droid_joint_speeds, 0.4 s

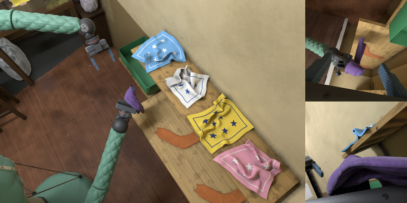R joints 20 5 -33 99 45 4 -10, 834 121 1046, 74 51 44, 66 -69 -30, 4. L joints 96 63 -103 98 130 -61 -68, 787 322 1087, 0 -67 -74, 100 1 0, 90. Torso joints 745. Base. Camera 624 -423 2079, 23 37 -90, 83 -55 -2

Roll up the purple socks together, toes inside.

[-0.02, 0.02, 0.00, -0.03, -0.71, -0.01, -0.71, 0.98, 0.00, 0.00, 0.00, 0.00, 0.00, 0.00, 0.00, 0.18, 0.000, 0.000, 0.000, 0.000]
